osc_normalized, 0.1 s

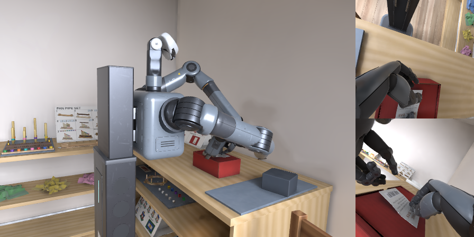R 524 105 859, -28 48 -83, -18 82 54, 0, tips 17 46 121, 24 55 126, 6 54 125, -13 41 64. L 412 91 894, 44 82 -36, 51 10 85, 25, tips 17 -26 123, 25 -68 125, 6 -68 125, -13 -40 67. Base. Camera -354 -895 1216, 50 86 -13, 87 -50 3

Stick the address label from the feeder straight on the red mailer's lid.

[0.000, 0.021, 0.015, -0.059, -0.005, -0.026, 1.00, -0.003, -0.019, 0.005, 0.007, 0.021, 0.007, 0.000, 0.018, 0.007, 0.000, 0.000, 0.000, -0.006, 0.106, 0.027, 0.000, 0.000, 0.000, 0.39, 0.000, 0.000, 0.000, 0.000, 0.000, 0.000, 0.000, 0.000, 0.000, 0.000, 0.000, 0.000, 0.000, 0.000, 0.000]
